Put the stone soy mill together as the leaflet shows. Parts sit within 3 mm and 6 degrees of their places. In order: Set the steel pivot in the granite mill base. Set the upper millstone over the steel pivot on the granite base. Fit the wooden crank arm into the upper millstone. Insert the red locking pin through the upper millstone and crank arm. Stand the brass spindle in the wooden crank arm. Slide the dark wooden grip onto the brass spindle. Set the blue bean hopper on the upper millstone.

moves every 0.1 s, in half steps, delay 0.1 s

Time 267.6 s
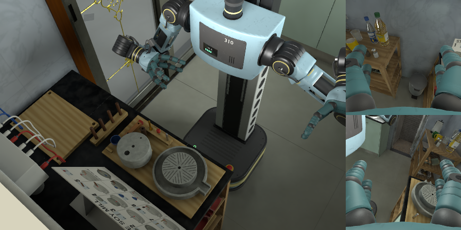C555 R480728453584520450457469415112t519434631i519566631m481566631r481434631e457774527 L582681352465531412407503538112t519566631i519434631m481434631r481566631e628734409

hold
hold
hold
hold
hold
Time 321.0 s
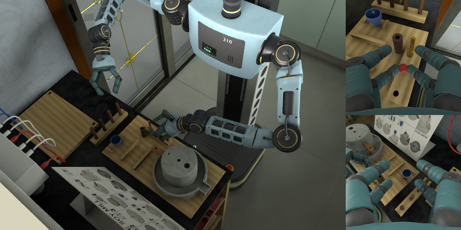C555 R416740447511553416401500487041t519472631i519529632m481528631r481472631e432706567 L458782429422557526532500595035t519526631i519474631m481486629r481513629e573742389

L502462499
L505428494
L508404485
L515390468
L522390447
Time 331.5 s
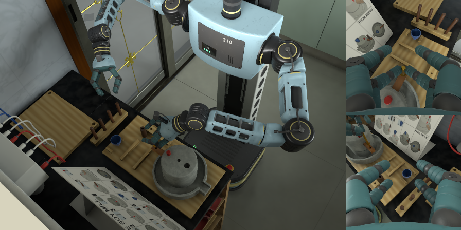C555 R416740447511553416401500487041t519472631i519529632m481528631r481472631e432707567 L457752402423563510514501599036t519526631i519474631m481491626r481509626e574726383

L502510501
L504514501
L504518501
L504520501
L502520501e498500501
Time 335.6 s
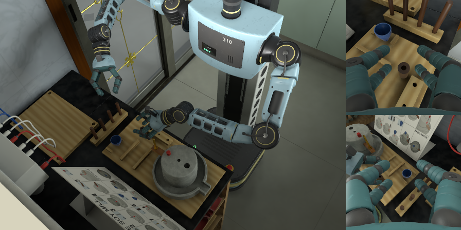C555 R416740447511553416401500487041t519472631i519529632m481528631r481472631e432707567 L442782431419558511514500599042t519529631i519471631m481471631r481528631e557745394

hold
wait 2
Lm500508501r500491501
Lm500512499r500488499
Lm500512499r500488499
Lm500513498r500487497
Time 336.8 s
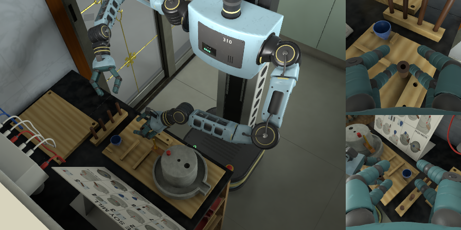C555 R416740447511553416401500487041t519472631i519529632m481528631r481472631e432707567 L442783431419558511514500599042t519529631i519471631m481483631r481516631e557746395

L502482499
L504462499
L506430492
L512406486
L520390469
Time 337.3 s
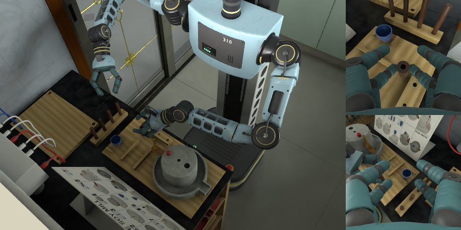C555 R416740447511553416401500487041t519472631i519529632m481528631r481472631e432707567 L442776430419558511514500599042t519529631i519471631m481483631r481516631e557742392

L528386456
L538390438
L545396426e552428464
L547400419
L550404416498502499500
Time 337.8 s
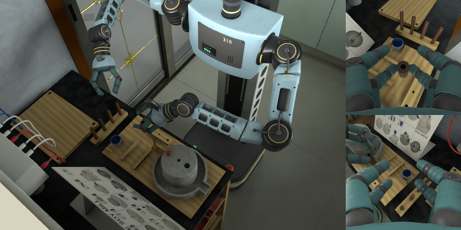C555 R416740447511553416401500487041t519472631i519529632m481528631r481472631e432707567 L449755419419558511514500599042t519529631i519471631m481483631r481516631e565729385

L548410417
L544420424
L535450442
L524482461
L515502479
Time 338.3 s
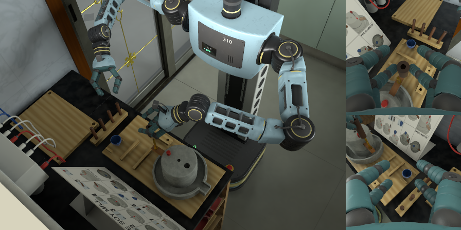C555 R416740447511553416401500487041t519472631i519529632m481528631r481472631e432706567 L456740405419558511515501599042t519529631i519471631m481483631r481516631e574721382

hold
hold
hold
hold
L501502504498500499500
L500506506495500497500
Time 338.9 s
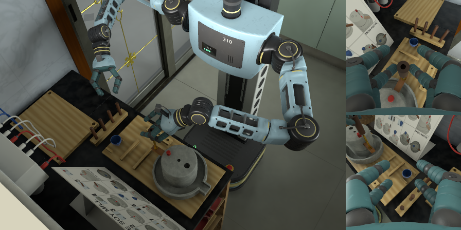C555 R416740447511553416401500487041t519472631i519529632m481528631r481472631e432706567 L458740402420558511515501599042t519529631i519471631m481483631r481516631e576721382

L500506506
L501506504
L502510501
L504518501
L504526501
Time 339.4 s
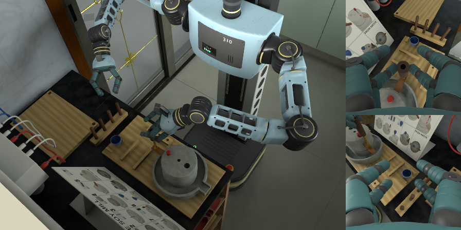C555 R416740447511553416401500487041t519472631i519529632m481528631r481472631e432706567 L457742403420560510515503599042t519529631i519471631m481483631r481516631e575721382

L504532499
L504542499
L504548499
L504554501
L504554501
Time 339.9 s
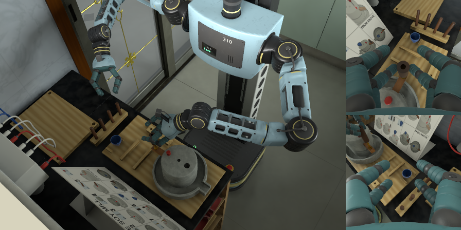C555 R416740447511553416401500487041t519472631i519529632m481528631r481472631e432706567 L458751403420560510515503599042t519529631i519471631m481483631r481516631e576725383

L504546501
L504536501
L504522499
hold
hold
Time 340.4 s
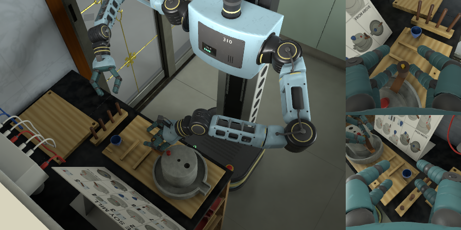C555 R416740447511553416401500487041t519472631i519529632m481528631r481472631e432706567 L458758403420559510515503599042t519529631i519471631m481483631r481516631e577728383

L502500501
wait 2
Lm500506498r500494498
L502502501m500501500r500501500
L502500501t500502500i500498500m500498500r500502500
Lt500505500i500495500m500496500r500504500
L502496499t500511500i500489500m500483499r500516499
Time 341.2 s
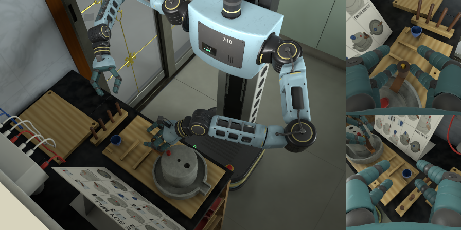C555 R416740447511553416401500487041t519472631i519529632m481528631r481472631e432706567 L458758403420560510515503599043t519530631i519471631m481482631r481518631e577729383

L502492499t500511500i500489500m500477499r500522499
L502476501t500506500i500493500m500481500r500518500
L497464503m500490500
L471468515500496500500m500496500
L441484526500492500500
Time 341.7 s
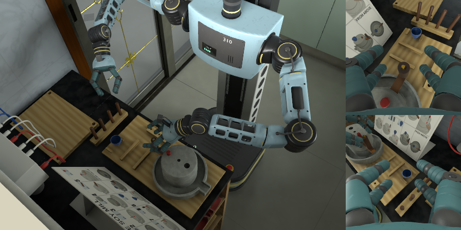C555 R416740447511553416401500487041t519472631i519529632m481528631r481472631e432706567 L457755403420560510515503599064t519540631i519460631m481461631r481539631e576727383

L412512539502488501500
L393534547502486501500e387526528
L384550552503486503500e381532540
L382556552501486504500
L383558554501486504500
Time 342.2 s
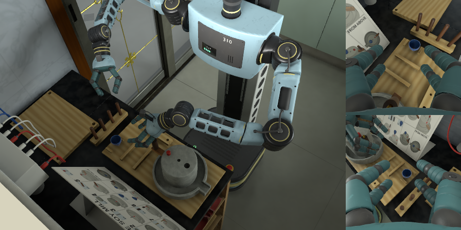C555 R416740447511553416401500487041t519472631i519529632m481528631r481472631e432706567 L438759411420559505507502600064t519540631i519460631m481460631r481540631e554732389

L385560554501484504500
L397568548501486504500
L416578540501488504500
L447576526
L473564514
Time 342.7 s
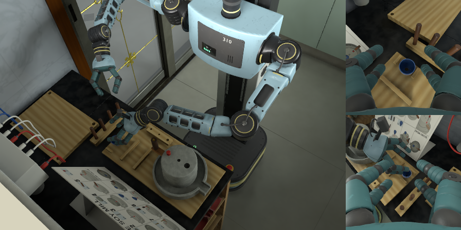C555 R416740447511553416401500487041t519472631i519529632m481528631r481472631e432706567 L417773420419558498498500600064t519540631i519460631m481460631r481540631e535738403

L493540504
L501520502
hold
hold
hold
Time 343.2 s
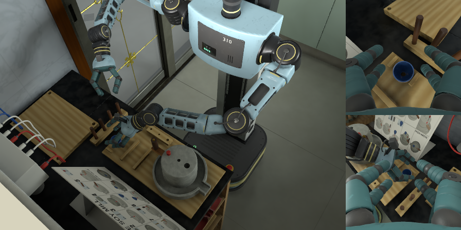C555 R416740447511553416401500487041t519472631i519529632m481528631r481472631e432706567 L414779421418557497497500600064t519540631i519460631m481460631r481540631e534740406

hold
L502512499
L504524499
L504534499502498499500
L504534499
L502524501
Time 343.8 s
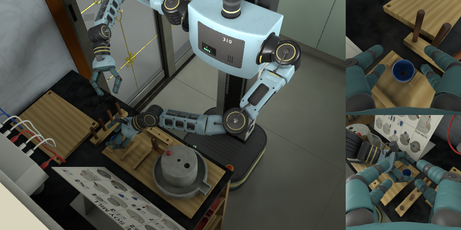C555 R416740447511553416401500487041t519472631i519529632m481528631r481472631e432706567 L414783421418558497497500600064t519540631i519460631m481460631r481540631e534742407

hold
hold
hold
hold
Lm500513500r500486500
Lm500511501r500488501
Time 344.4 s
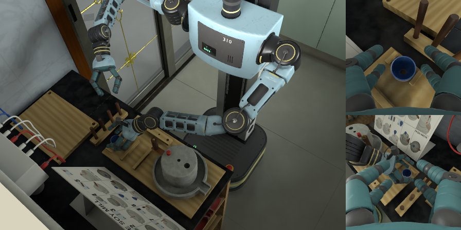C555 R416740447511553416401500487041t519472631i519529632m481528631r481472631e432706567 L414786421418558497496500600064t519540631i519460631m481462631r481538631e534743408

Lm500511501r500488501
Lm500510500r500489500
Lm500511500r500488499
Lm500511500r500488499
Lm500512499
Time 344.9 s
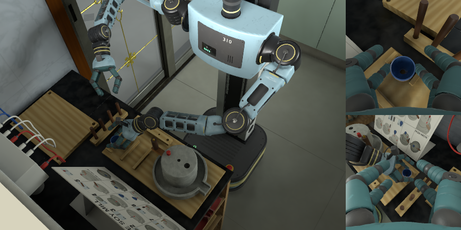C555 R416740447511553416401500487041t519472631i519529632m481528631r481472631e432706567 L414786421418558497496500600064t519540631i519460631m481472633r481526633e534743408

Lm500513498r500489498
hold
Lm500512498
Lr500488498
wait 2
L502482499
L504460499
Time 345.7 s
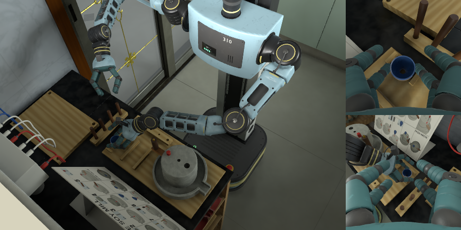C555 R416740447511553416401500487041t519472631i519529632m481528631r481472631e432706567 L414786421419558497496500600064t519540631i519460631m481472633r481526634e534743408

L508428498
L515402493
L529382485
L542376479
L560382469
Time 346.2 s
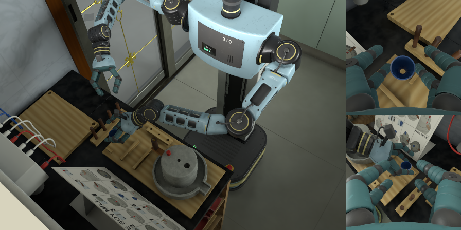C555 R416740447511553416401500487041t519472631i519529632m481528631r481472631e432706567 L417767419418558497496500600064t519540631i519460631m481472633r481526634e537736401

L576394460
L592410451
L604426443500502500500
L613444439
L616456436
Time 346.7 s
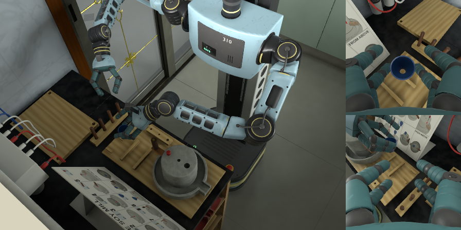C555 R416740447511553416401500487041t519472631i519529632m481528631r481472631e432706567 L435749409418557497496500600064t519540631i519460631m481472633r481526634e553729389

L620466434
L620470433
L622474432
L622474432
L624474433
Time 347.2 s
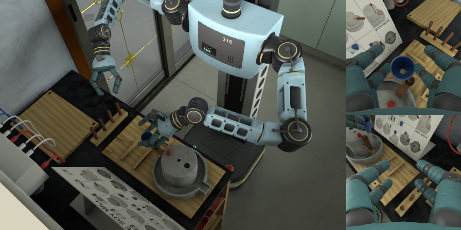C555 R416740447511553416401500487041t519472631i519529632m481528631r481472631e432706567 L459743396418557497497500600064t519540631i519460631m481472633r481526634e578725383

L622474434
L622486434
L616504436
L598536445
L573564459
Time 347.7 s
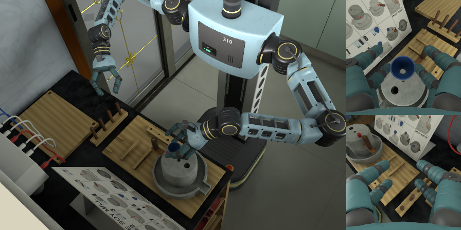C555 R416740447511553416401500487041t519472631i519529632m481528631r481472631e432706567 L480741384418558498497500600064t519540631i519460631m481472633r481526634e598722385

L544572474
L523562487500500500500
L509540495
hold
hold
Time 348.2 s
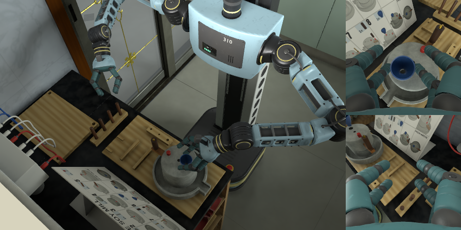C555 R416740447511553416401500487041t519472631i519529632m481528631r481472631e432706567 L487753379418557498497500600064t519540631i519460631m481472633r481526634e608723390

hold
hold
L504502505
L504504507
L504506507
L503506503
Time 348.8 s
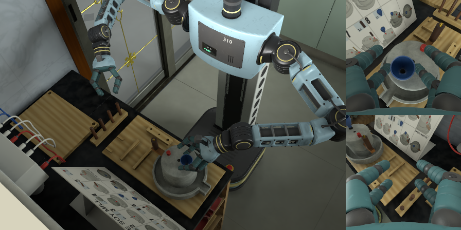C555 R416740447511553416401500487041t519472631i519529632m481528631r481472631e432706567 L487754380418557498497500600064t519540631i519460631m481472633r481526634e609723390

L502510501
L502518501
L501522502
L501524502
L501516502
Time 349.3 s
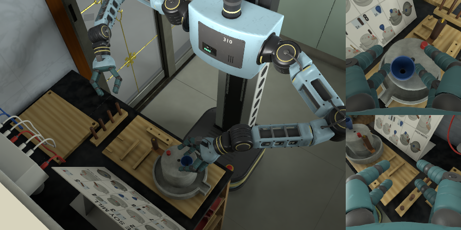C555 R416740447511553416401500487041t519472631i519529632m481528631r481472631e432706567 L487757380418557498497500600064t519540631i519460631m481472633r481526634e609724390

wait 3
L502502501m500509498r500491498
Lm500503500r500497500
Lt500501500i500499500m500499500r500501500
L502500499t500504500i500496500m500497500r500503500
L500498500t500506500i500494500m500495499r500505499
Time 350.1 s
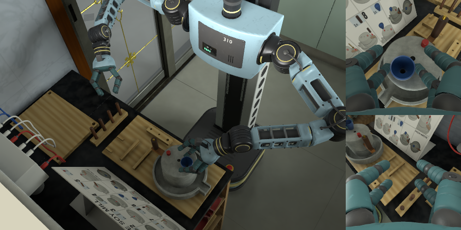C555 R416740447511553416401500487041t519472631i519529632m481528631r481472631e432706567 L487758380418557498497500600064t519541631i519460631m481471634r481527634e609724390

L501494502t500503500i500497500m500484497r500516497
L501480502t500498500i500501500m500488498r500514498e499488496
L505466503t500495500i500504500m500493498r500509498
L518444499m500499499
L536428495i500502500m500501499r500500499
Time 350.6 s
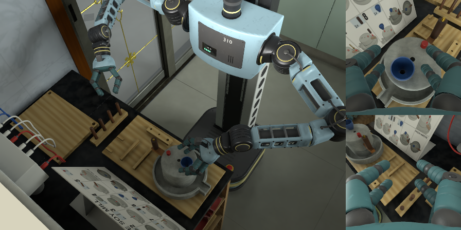C555 R416740447511553416401500487041t519472631i519529632m481528631r481472631e432707567 L487756380418557498497500600068t519542631i519458631m481458632r481541632e609723390

L564422489m500501500r500499500
L583424485m500501500
L599428483
L603430481
L600434484
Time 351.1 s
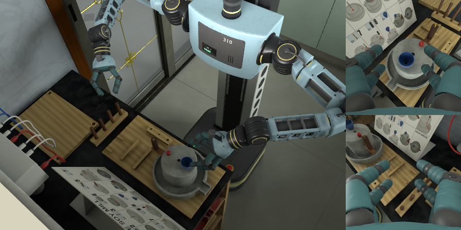C555 R416740447511553416401500487041t519472631i519529632m481528631r481472631e432707567 L502741377418557497496500600064t519540631i519459631m481460631r481540631e623713398

L592440485
L572452489
L552464493
L530478495
L516490497
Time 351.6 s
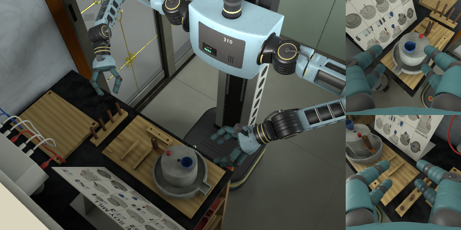C555 R417740447511553416401500487041t519472631i519529632m481528631r481472631e432707566 L517730374418557497497500600064t519540631i519459631m481460631r481540631e631707407

hold
hold
hold
hold
hold
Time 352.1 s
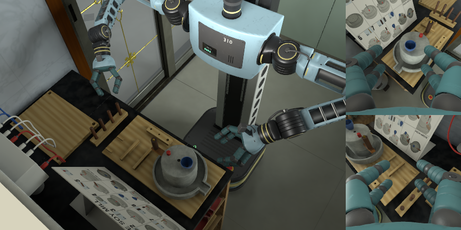C555 R416740447511553416401500487041t519472631i519529632m481528631r481472631e432707566 L518730374418557498497500600064t519540631i519459631m481460631r481540631e632707408

hold
hold
hold
hold
hold
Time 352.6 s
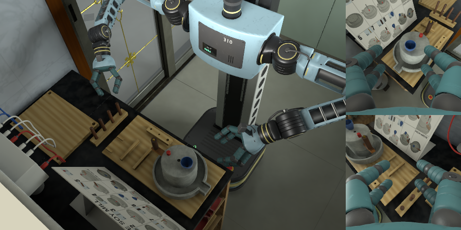C555 R416740447511553416401500487041t519472631i519529632m481528631r481472631e432707566 L518730374418557498497500600064t519540631i519459631m481460631r481540631e632707408

done
